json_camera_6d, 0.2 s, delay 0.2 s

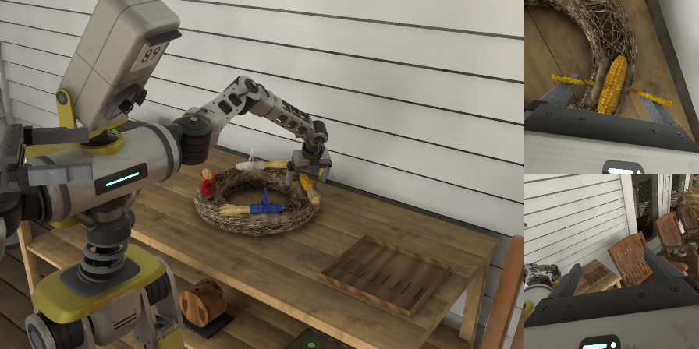R -241 -30 744, 95 -7 30, 30 43 -85, 110. L 144 17 1830, -10 68 73, 97 -10 22, 110. Base. Camera 864, 0 -91 -42
{"right": {"position": [-0.241, -0.030, 0.744], "rotation": [0.075, -0.898, -0.433, 0.302, 0.435, -0.849], "gripper": 0.110}, "left": {"position": [0.144, 0.017, 1.830], "rotation": [-0.222, -0.730, 0.646, 0.970, -0.101, 0.220], "gripper": 0.110}, "base": [0.000, 0.000, 0.000]}

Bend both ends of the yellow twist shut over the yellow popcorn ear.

{"right": {"position": [-0.241, -0.030, 0.744], "rotation": [0.075, -0.898, -0.433, 0.302, 0.435, -0.849], "gripper": 0.110}, "left": {"position": [0.144, 0.016, 1.831], "rotation": [-0.222, -0.731, 0.646, 0.970, -0.100, 0.220], "gripper": 0.085}, "base": [0.000, 0.000, 0.000]}
